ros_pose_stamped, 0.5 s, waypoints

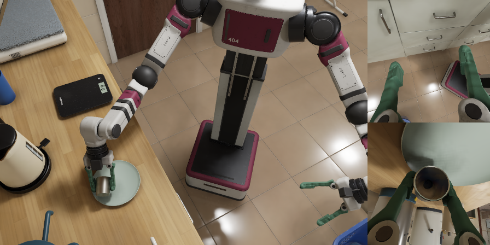R 642 -345 949, 52 21 -83, -37 93 0, 44. L 527 307 1009, 27 -70 -66, -70 -61 37, 100. Camera 939 24 1908, -53 -16 -83, -29 96 0
right_pose: {position: {x: 0.6422, y: -0.3451, z: 0.9491}, orientation: {x: -0.179, y: 0.939, z: 0.056, w: 0.290}}
right_gripper: {position: 0.0438}
left_pose: {position: {x: 0.5267, y: 0.3068, z: 1.0086}, orientation: {x: 0.855, y: -0.312, z: 0.272, w: 0.313}}
left_gripper: {position: 0.1000}

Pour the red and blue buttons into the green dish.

right_pose: {position: {x: 0.6449, y: -0.3461, z: 0.9462}, orientation: {x: -0.175, y: 0.934, z: 0.056, w: 0.308}}
right_gripper: {position: 0.0303}
left_pose: {position: {x: 0.5264, y: 0.3079, z: 1.0085}, orientation: {x: 0.855, y: -0.312, z: 0.272, w: 0.314}}
